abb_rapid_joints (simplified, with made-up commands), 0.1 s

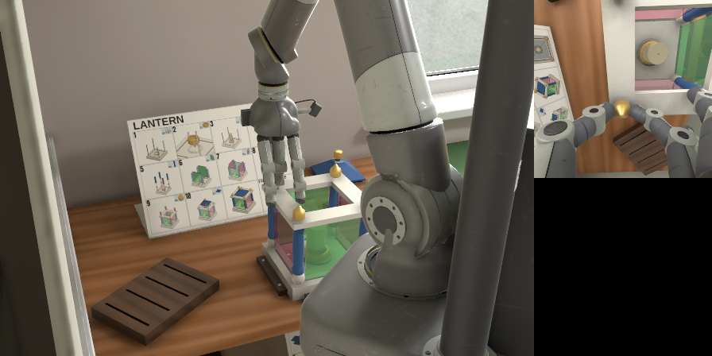R joints 19 18 -18 116 -7 55 168, 444 -268 203, 0 0 -100, -71 70 0, 19, tips 0 -23 175, 30 94 176, 0 19 178, -30 95 176. Torso joints 776. Base. Camera -166 780 793, 46 -77 -44, -86 -51 -1
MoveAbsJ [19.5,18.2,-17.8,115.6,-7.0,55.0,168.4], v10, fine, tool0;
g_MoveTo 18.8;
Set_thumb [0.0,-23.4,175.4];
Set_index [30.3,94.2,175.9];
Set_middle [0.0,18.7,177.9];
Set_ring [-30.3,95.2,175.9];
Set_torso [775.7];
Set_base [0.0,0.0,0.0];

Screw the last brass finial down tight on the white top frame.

MoveAbsJ [20.0,18.1,-17.1,115.6,-7.2,55.0,165.1], v30, fine, tool0;
g_MoveTo 19.4;
Set_thumb [0.0,-25.4,175.4];
Set_index [30.3,94.3,175.8];
Set_middle [0.0,19.7,177.9];
Set_ring [-30.3,94.8,176.1];
